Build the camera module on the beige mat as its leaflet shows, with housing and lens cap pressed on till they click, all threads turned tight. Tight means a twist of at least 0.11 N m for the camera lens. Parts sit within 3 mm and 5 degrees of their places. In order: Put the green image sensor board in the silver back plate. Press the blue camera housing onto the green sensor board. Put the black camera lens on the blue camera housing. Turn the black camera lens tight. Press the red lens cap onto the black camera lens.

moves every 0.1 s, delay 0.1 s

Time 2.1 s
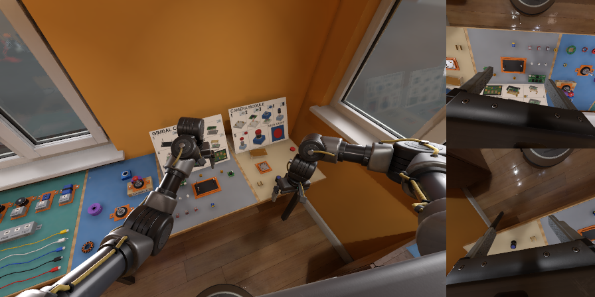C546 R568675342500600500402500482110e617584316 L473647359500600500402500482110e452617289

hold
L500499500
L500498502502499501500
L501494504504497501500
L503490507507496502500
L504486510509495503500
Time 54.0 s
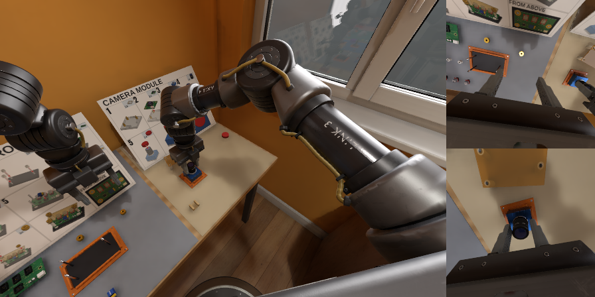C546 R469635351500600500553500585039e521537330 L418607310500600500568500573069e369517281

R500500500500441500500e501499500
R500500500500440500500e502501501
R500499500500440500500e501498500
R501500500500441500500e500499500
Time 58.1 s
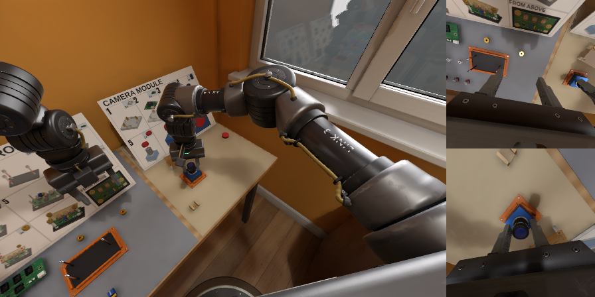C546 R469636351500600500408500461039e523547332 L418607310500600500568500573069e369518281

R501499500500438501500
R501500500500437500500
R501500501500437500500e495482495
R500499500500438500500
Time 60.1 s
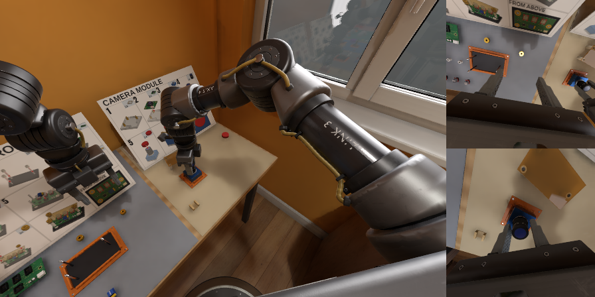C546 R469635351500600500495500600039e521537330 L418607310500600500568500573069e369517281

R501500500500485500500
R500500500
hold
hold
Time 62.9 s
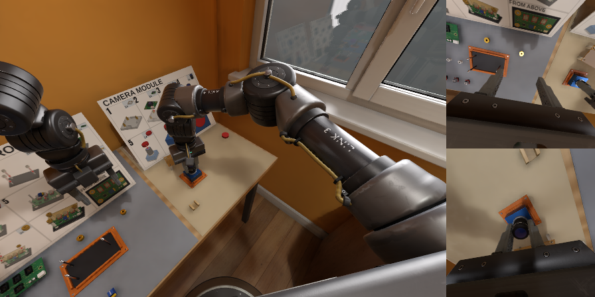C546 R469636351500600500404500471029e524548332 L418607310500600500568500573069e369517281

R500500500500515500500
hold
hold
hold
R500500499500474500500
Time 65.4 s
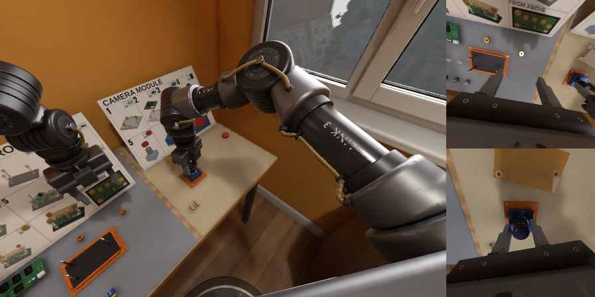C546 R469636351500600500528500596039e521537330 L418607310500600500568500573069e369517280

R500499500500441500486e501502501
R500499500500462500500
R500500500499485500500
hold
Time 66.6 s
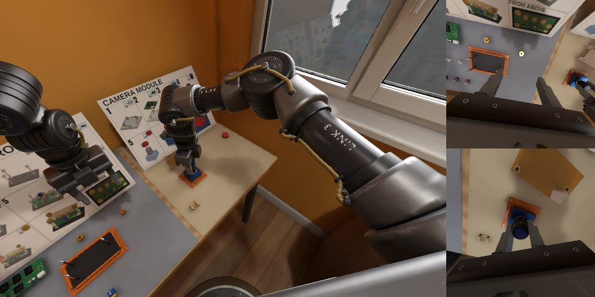C546 R469636351500600500539500592029e523544331 L418607310500600500568500573069e369517281

R500501500500562500500e504508503
R500501500500563500500e500501500
R500500500500562500500e500500500
R500501500500562500500e500500500
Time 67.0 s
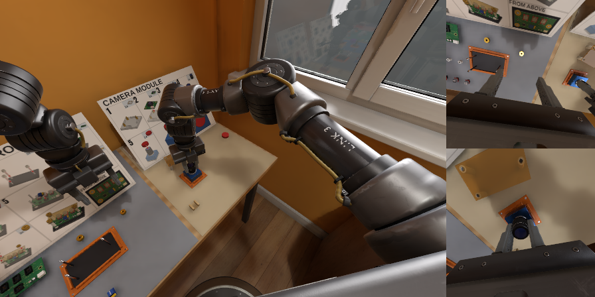C546 R469636351500600500596500527029e523546332 L418607310500600500568500573069e369517281

R500501500500562500500e500501500
R500500500500563500500e499499499
R500501500500563500500e502500501
R500501500500563500500e502500501
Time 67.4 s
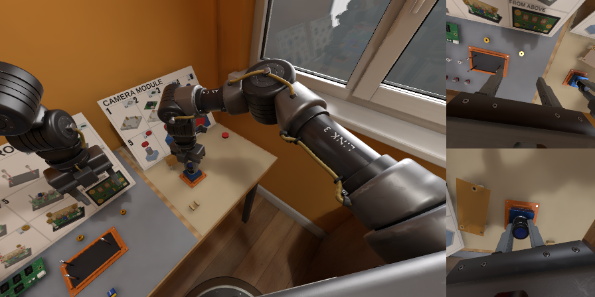C546 R469635351500600500581500441029e523545332 L418607310500600500568500573069e369517281

R500501500500562500500e500501500
R500501500500562500500e500500500
R500501500500562500500e500500500
R500501500500562500500e500501500
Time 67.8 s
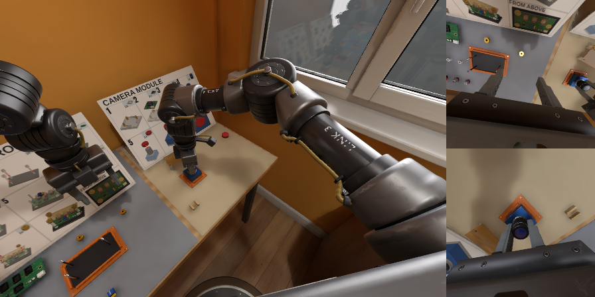C546 R469636351500600500506500400029e523545332 L418607310500600500568500573069e369517281

R500501500500563500500e500501500
R500501500500562500500e500501500
R500501500500562500500e501503501
R500501500500563500500
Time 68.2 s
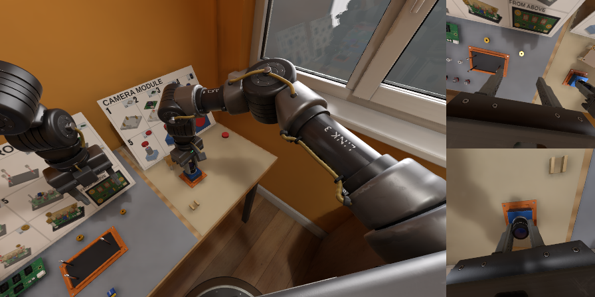C546 R469636351500600500426500433029e524546332 L418607310500600500568500573069e369517281

R500501500500560500510
R500501500500538500500
hold
hold
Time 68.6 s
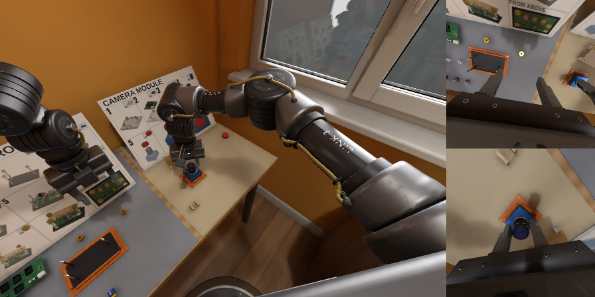C546 R469636351500600500401500483039e524550332 L418607310500600500568500573069e369518281

R500499500500500500500
hold
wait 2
R500500499500476500500e500490500
R500500499500451500500
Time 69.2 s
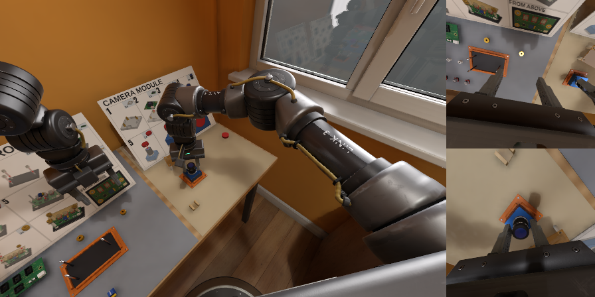C546 R469636351500600500404500472039e524549332 L418607310500600500568500573069e369517280

R501499500500440500500
R500499500500439500500
R500500500500439500500e497483497
R500500501500439500500
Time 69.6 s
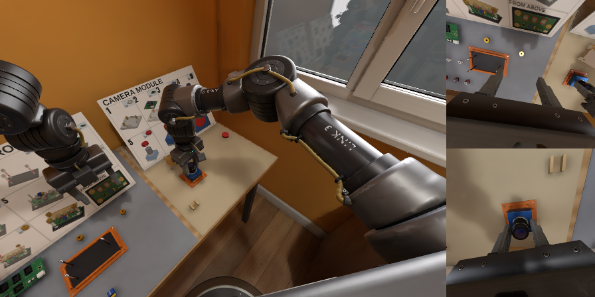C546 R469636351500600500459500409039e523542331 L418607310500600500568500573069e369517280

R501500500500438500500
R501500500500438500500
R500499501500438500500e498494498
R500500500500439500500e498499499
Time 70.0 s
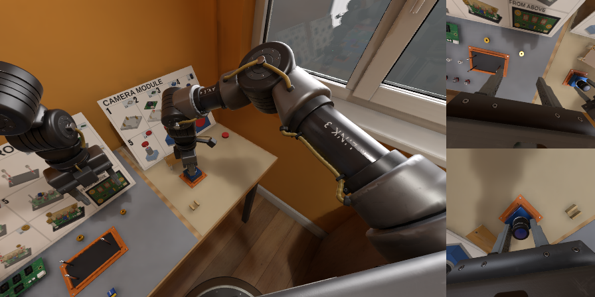C546 R469636351500600500545500411039e521538330 L418607310500600500568500573069e369517281

R500500500500439500500e500500500
R500500500500439500500e500500500
R500500500500439500500e500501500
R500500500500439500500e500501500
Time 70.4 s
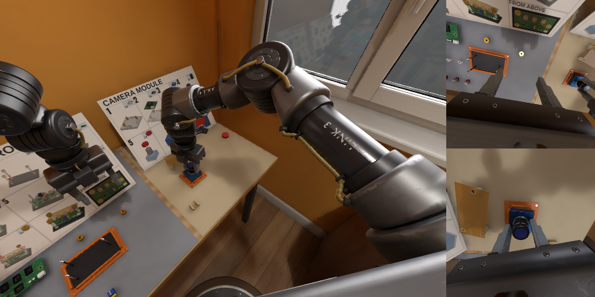C546 R469636351500600500597500478039e521538330 L418607310500600500568500573069e369517281

R500499500500439500500e500500500
R500499500500438500500e500500500
R500500500500439500500e501499500
R500500500500439501500e500499500
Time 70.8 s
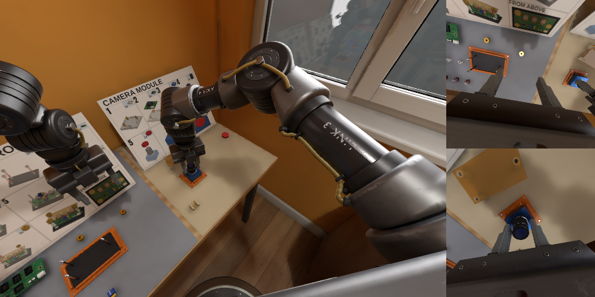C546 R469636351500600500580500561039e521538330 L418607310500600500568500573069e369517281

R500500500500439500500e502501501
R500500500500439500500
R500500499500438500500e498499499
R500499499500438500500e500500500
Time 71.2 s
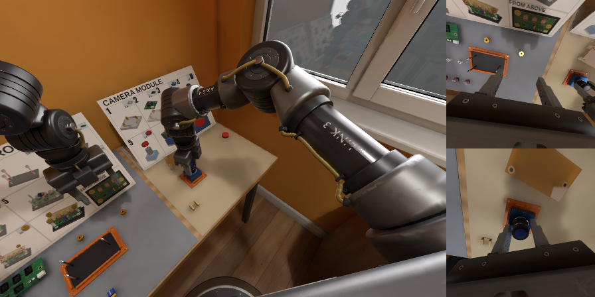C546 R469636351500600500504500600039e520537329 L418607310500600500568500573069e369517280

R500500499500439500500e501503501
R501500500500443500486e501502501
R501500500500463500500
R500500500500485500500
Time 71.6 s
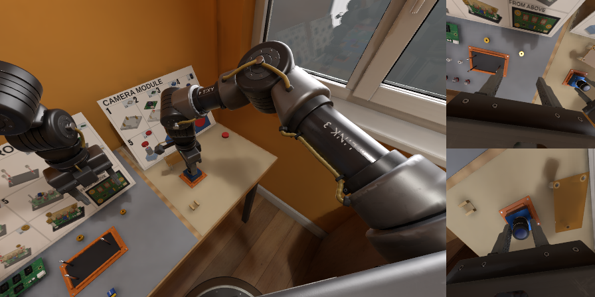C546 R469636351500600500435500576034e521538330 L418607310500600500568500573069e369517281

hold
R500500500500504500500
R500500500500523500500
R500500500500543500495
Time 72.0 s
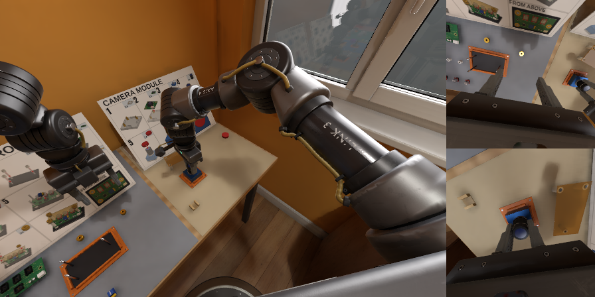C546 R469636351500600500438500578029e521538330 L418607310500600500568500573069e369517281

R500500500500554501500
R500500500500556501500
R500500500500557500500
R500500500500557500500e501509501
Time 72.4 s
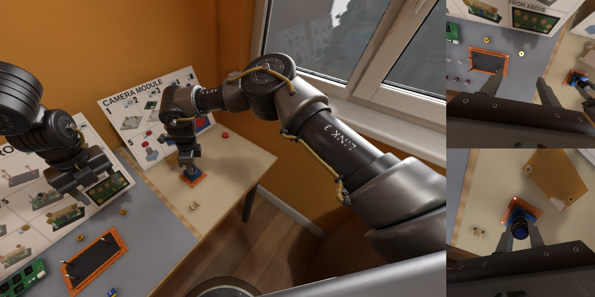C546 R469636351500600500519500598029e523545332 L418607310500600500568500573069e369517281

R500500500500556500500
R500500500500556500500e500503500
R500500500500557500500e500498500
R500500500500556500500e500500500
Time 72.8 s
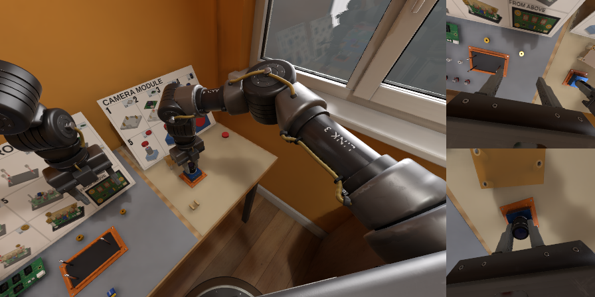C546 R469636351500600500584500554029e523545332 L418607310500600500568500573069e369517280

R500500500500557500500e500501500
R500500500500557500500e500500500
R500500500500556500500e500500500
R500500500500556500500e500500500
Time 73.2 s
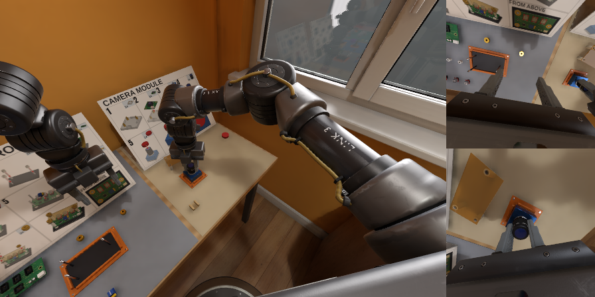C546 R469636351500600500597500476029e524546332 L418607310500600500568500573069e369517281

R501500500500557500500e500498500
R501500500500557500500e500501499
R501500500500557500500e501500500
R500500500500556500500e499499499
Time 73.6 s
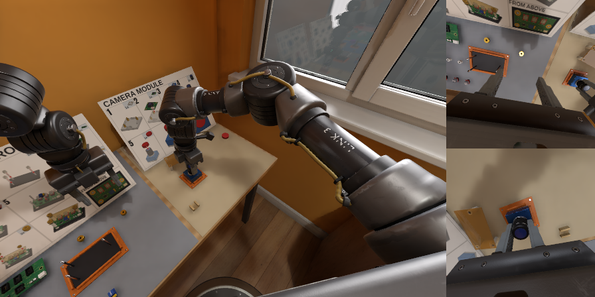C546 R469635351500600500549500413029e524545332 L418607310500600500568500573069e369517281

R500500500499557500500e500501500
R500500500500556500500e498502499
R500500500500551500500e500500500
R500500500500546500500e500498500
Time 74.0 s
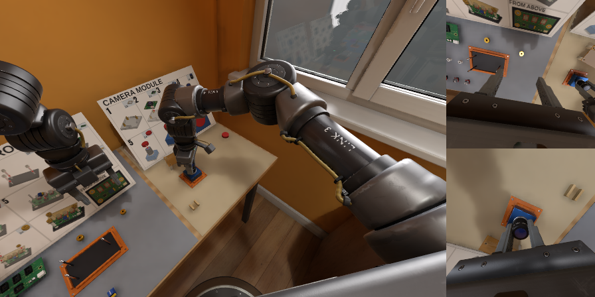C546 R469637351500600500473500404029e524546332 L418607310500600500568500573069e369518281

R500500500500541500500e500499500
R500500500500535500500e500499500
R500500500500530500500
R500500500500526500500
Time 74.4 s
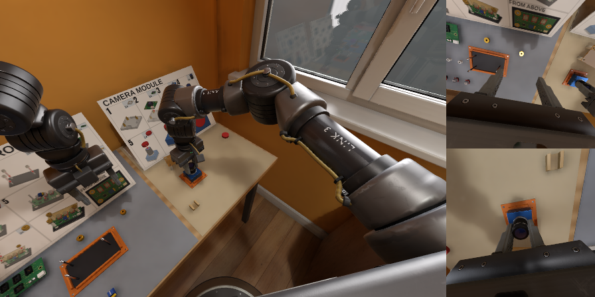C546 R469636351500600500429500430029e523546332 L418607310500600500568500573069e369517281

R500500500500516500500
hold
hold
R500500500500499500500
